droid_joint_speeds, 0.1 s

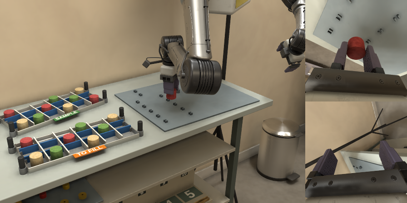R joints -62 34 -77 108 -75 -114 57, -250 -231 159, 37 -62 -69, -49 50 -71, 94. L joints -28 40 -39 143 8 -96 53, 115 197 114, 0 -1 -100, -2 -100 1, 37. Torso joints 561. Base. Camera -371 1382 644, 39 -82 -42, -90 -43 0

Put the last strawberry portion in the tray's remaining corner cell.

[0.00, 0.00, 0.00, 0.00, 0.00, 0.00, 0.01, 0.00, -0.27, 0.82, 0.74, -0.12, 0.80, 0.72, -0.05, 0.65, 0.000, 0.000, 0.000, 0.00]
